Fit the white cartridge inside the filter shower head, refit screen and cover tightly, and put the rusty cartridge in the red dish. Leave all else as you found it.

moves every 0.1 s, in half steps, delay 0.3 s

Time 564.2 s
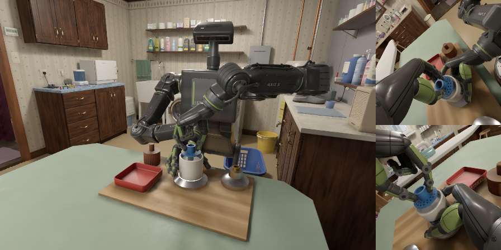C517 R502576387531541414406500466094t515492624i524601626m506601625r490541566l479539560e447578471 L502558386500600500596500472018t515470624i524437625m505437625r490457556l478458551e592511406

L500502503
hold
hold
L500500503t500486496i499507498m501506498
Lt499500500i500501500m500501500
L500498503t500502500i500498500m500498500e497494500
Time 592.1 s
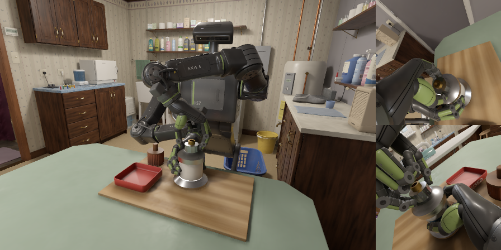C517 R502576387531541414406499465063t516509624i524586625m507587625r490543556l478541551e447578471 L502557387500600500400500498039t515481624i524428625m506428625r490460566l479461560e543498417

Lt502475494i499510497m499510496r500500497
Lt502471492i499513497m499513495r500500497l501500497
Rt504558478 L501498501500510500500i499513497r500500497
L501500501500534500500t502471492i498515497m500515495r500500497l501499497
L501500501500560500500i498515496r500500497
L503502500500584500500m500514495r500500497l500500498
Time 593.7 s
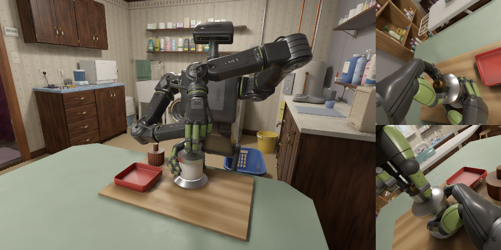C517 R502576387531541414406499466063t516509624i524586625m506587625r490543556l478541551e447578471 L502557387500600500511500599034t516479624i524430625m506430625r490459557l478459552e577490412

L503506503503586500500
L500506503503582500500
L503506503503578500500e517540491
L503506503501576499500
L501506501503578497500t500472491r500499499
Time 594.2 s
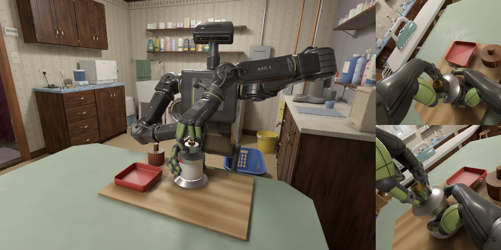C517 R502576387531541414406499466063t516509624i524586625m506587625r490543556l478541551e447578471 L502557387500600499584500554034t516479624i524429625m506430625r490458556l478458551e597499411

L501506501504582498500
L501506501504588498500e454544482
L503506503503596497500
L501504501501604496500
L501504501503606497500e392516492
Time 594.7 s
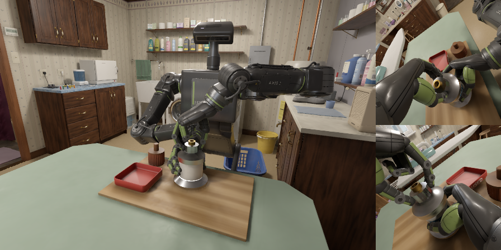C517 R502576387531541414406499466063t516509624i524586625m506587625r490543556l478541551e447578471 L502557386499600499598500482034t516479624i524429625m506430625r490457556l478458551e596511407

L503504500503606497500
L503502500501604496500
L503502500500580497500
L504502501501538499500t499473492
L504502501500510497500
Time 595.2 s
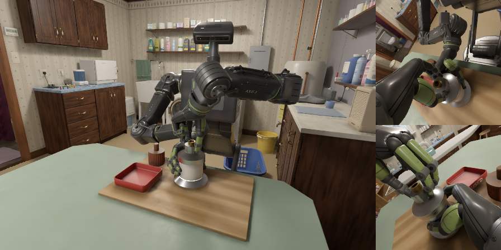C517 R502576387531541414406500466063t516509624i524586625m506587625r490543556l478541551e447578471 L502557387499600500531500405034t516478624i524429625m506430625r490457556l478458551e565517405

hold
hold
L503500500t500486497i499508499m500508498
L501500501500496497500t501500500i500500501m500501500
L501500501500488500500t500502500i500498500m500498500
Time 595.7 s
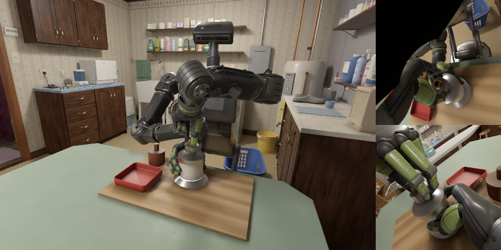C517 R502576387531541414406500466063t516509624i524586625m506587625r490543556l478541551e447578471 L502557387500600500515500401034t515479624i524429625m506430625r490457556l478458551e559517407

L503500500500476500500t500503500i500496500m500496500e525496494
L503502500499444499500t500508500i500491500m500491500r500501502l500501501
L500500503497410500500t500507500i500492500m500492500r500502506l501503503
L502498504499394501500t500503500i500496500m500495500r500501504l500501504e620496495
L502498504500392503500m500499500r500503504l500501503
L500498503500394503500m500501500r500501505l500499504e599474514
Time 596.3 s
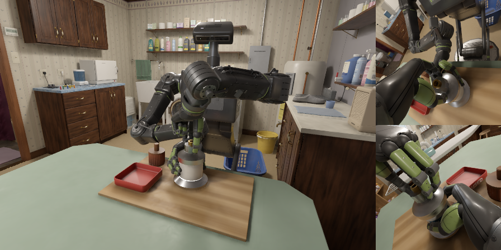C517 R502576387531541414406500466063t516508624i524586625m506587625r490543556l478541551e447578471 L502558386501600499537499407045t515483624i524424626m506424626r490457556l478458551e566517405

L497498503500396503500
L497496503500406503500r500499503e556448522
L499496501499418501500r500500502l500500501
L499496501499422501500
L497498503499424501500l501501502
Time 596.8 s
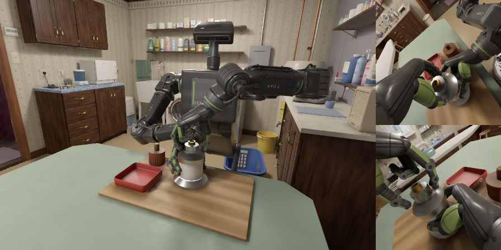C517 R502576387531541414406499466063t516509624i524586625m506587625r490543556l478541551e447578471 L503558387501600500599499488052t515487624i524420626m506420626r490460565l478460557e596508408

L499498501499426501500e484438520
L499498501500422500500e471450514
L499496501500416500500e465482500
L499496501499412501500
L499498501499404501500
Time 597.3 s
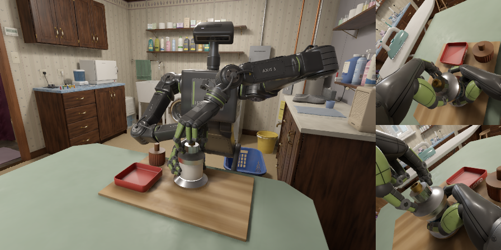C517 R502576387531541414406499466063t516509624i524586625m506587625r490543556l478541551e447578471 L503558387500600500582500557052t515487624i524420626m506420626r490460566l479460560e595493413

Rt503558478m500469493 L497496500497396500500
L496496502499392499500e396476509
L497496503499390499500
L500498503499390499500
L499498504499392501500e407514512
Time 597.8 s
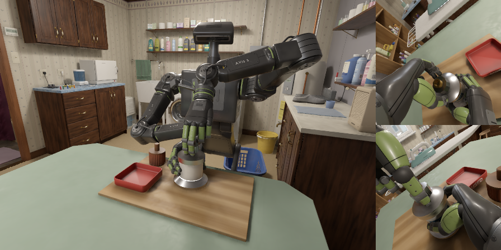C517 R502576387531541414406500466063t516509624i524586625m507587625r490543556l478541551e447578471 L503558387500600500507500600052t515487624i524420626m506420626r490460566l479461560e575488414

L499498504499392501500e410514517
L499498504500394500500
L499498504500394500500
L500498503499396501500
L500498503499430501500
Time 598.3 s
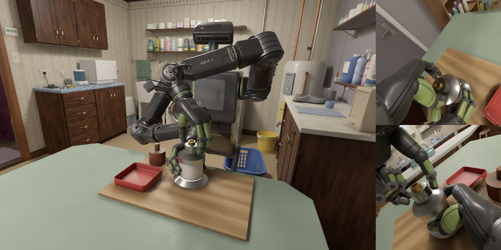C517 R502576387531541414406500466063t515509624i524586625m507587625r490543556l478541551e447578471 L502558387500600500424500565052t515487624i524420626m506420626r490460566l479461560e555489417

L501498501500474500500
L501498501
hold
hold
hold
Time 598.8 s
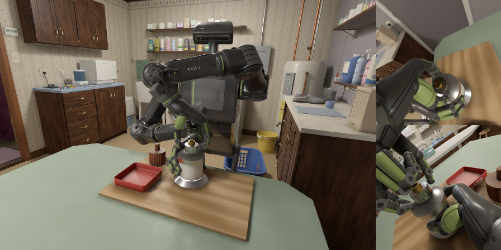C517 R502576387531541414406500466063t515509624i524586625m507587625r490543556l478541551e447578471 L502558387501600500400501498052t515487624i524420626m506420626r490460566l479461560e543498417

Lt500495500i500505500m500505500
hold
Lt500495500i500506500m500506500
Lt500496500i500506500m500506500
Lt500496500i500507500m500506500
Lt500496500i500507500m500506500
Rt504558479 Li500503499m500502499
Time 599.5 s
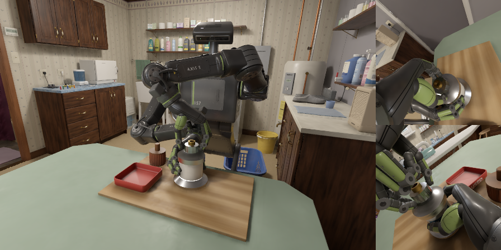C517 R502576387531541414406500466063t515509624i524586625m507587625r490543556l478541551e447578471 L502558387501600500400501499041t515482624i524426626m506426626r490460566l479461560e543499417

Lt501485497i499507498m500506497r500499498l500500498
Lt503474493i498512496m500511495r500500497
Lt503471491i498514496m500513495r500500497l500500497
L501498501500510500500t503471491i498516496m500515495r500500497
L501500501500534500500r500500497l501500498e520494494
L501500501500562500500r500500497l501499498
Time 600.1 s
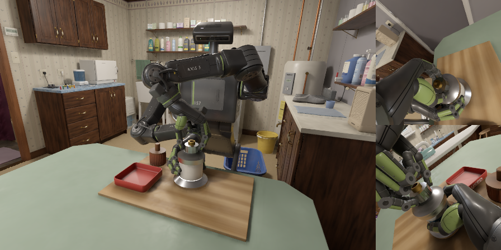C517 R502576387531541414406500466063t516508624i524586625m507587625r490543556l478541551e447578471 L502558387500600500400500499034t515479624i524430625m506430625r490460564l479460558e543499417

L501502501501584499500r500500497l500499498
L501502501501598499500
L503502500501602499500r500499497l500500498
L503502500503604500500e579476489
L501502501503604500500m500514495l500499498
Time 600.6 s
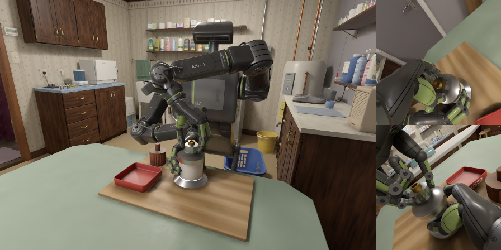C517 R502576387531541414406500466063t516509624i524586625m507587625r490543556l478541551e447578471 L502558387500600500413500548034t516479624i524430626m506430625r491460560l479459554e550495416

L501502501501604499500t501471491r499499499l500499498
L501504501501604499500e594508490
L501504501503604500500
L502504504503602500500r500499499
L502504504503600500500e581536496
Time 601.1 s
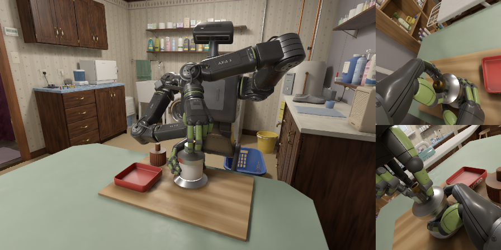C517 R502576387531541414406500466063t516509624i524586625m507587625r490543556l478541551e447578471 L502558387500600500503500600034t516479624i524430626m506430625r490459557l478459551e577490412

L502504504501592499500
L502504504503584500500
Rt505558479i497469494m498469493 L502506504503580500500
L503506503503576500500e515536492
L501504501503574497500
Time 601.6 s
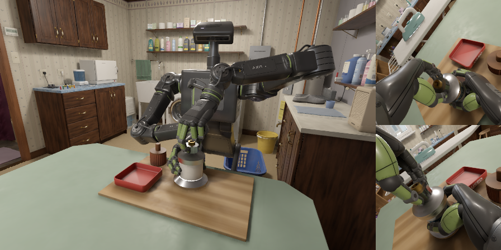C517 R502576387531541414406500466063t516508624i524586625m507587625r490543556l478541551e447578471 L502557387500600499576500565034t516478624i524430626m506430625r490458556l478459551e595497411

L501506501503578497500
L503506503504582498500
L503504503504588496500e451540482
L501504501504596496500
L501504501503602497500
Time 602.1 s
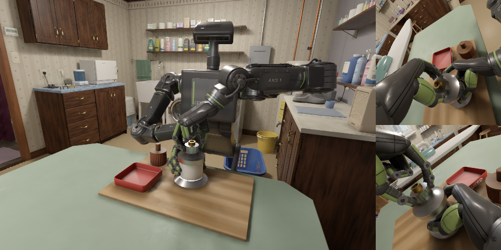C517 R502576387531541414406500466063t516508624i524586625m506587625r490543556l478541551e447578471 L502557387499600499600501497034t516478624i524430626m506430625r490458556l478459551e598508408

L501504501503604497500e396516493
L503502500501606496500
L503502500501606496500
L504500501501580496500
L503500503501540496500
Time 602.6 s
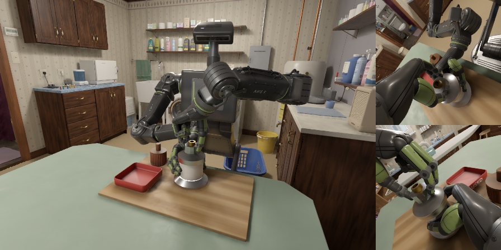C517 R502576387531541414406499466063t516508624i524586625m506587625r490543556l478541551e447578471 L502558387499600499549500413034t516478624i524430626m506430625r490458556l478459551e572517405

hold
hold
L503500500499498499500t500478494i498512497m500511497r500499500
L503498500499496499500t500492499i499504499m500504499r500499500
L504498501500490500500t500501500i500499500m500499500r500501500
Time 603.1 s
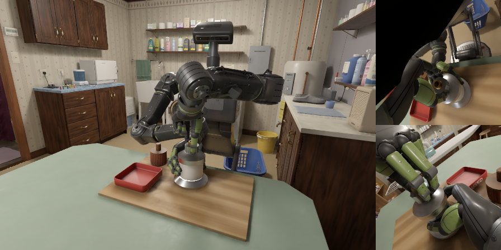C517 R502576387531541414406499466063t516508624i524586625m506587625r490543556l478541551e447578471 L502558387500600500515500401034t515479624i524430626m506430625r490458556l478459551e559517407

L501500501500476500500t501503500i500497500m500497500r500501500e527496495
L501500501499444499500t501505500i500495500m500496500
L501500501499414499500t501515499i500483499m500484499r500501504l500500503
L500498503499402501500t500524500i499473499m500470498l500501503e607496494
L500498503500400503500t500524499i499476499m500472499r500501507l501502506
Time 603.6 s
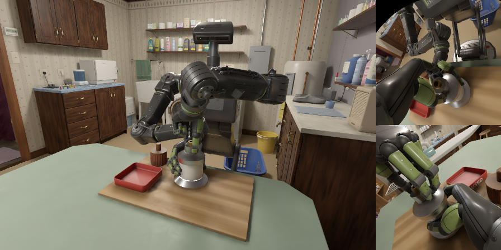C517 R502576387531541414406499465063t516508624i524586625m506587625r490543556l478541551e447578471 L503558387501600499536499407041t515482624i524426626m506426626r490458556l478459551e567517405

L499498504500398503500t500515499i499487500m500485500e601480512
L499498504500398503500i500495500m500497501r500500504l500500503
L499496504500406503500l500500502e563456521
L497496503500416503500m500501500r500500502l500500502
L499496501499420501500e516438521
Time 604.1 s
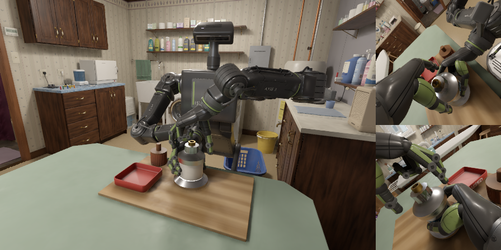C517 R502576387531541414406499466063t516509624i524586625m506587625r490543556l478541551e447578471 L503558387501600499594499465096t515509624i523397625m506395625r490460564l479461557e589515405

L499498501500422500500
L499498504500426500500
L499500504499424501500
L499500501499422501500e470484500
L497502500499432501500
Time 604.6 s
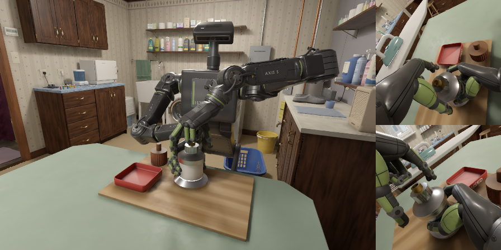C517 R502576387531541414406499466063t516509624i524586625m506587625r490543556l478541551e447578471 L503558387501600500591499541096t515510623i524396625m506397625r490460566l479461559e598500411

L497508500499460501500
L499510501
L500512503
L499512501
L499512501
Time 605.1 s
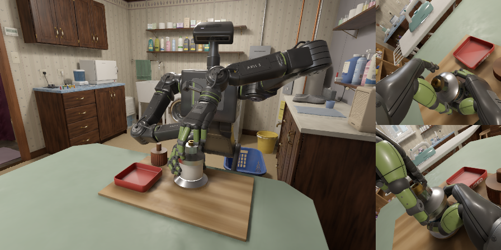C517 R502576387531541414406499466063t516508624i524586625m506587625r490543556l478541551e447578471 L503560387500600500557500582096t515510623i524396625m506397625r490460566l479461559e592494412

L499512501
L500512503
L500510503
L499506501
hold
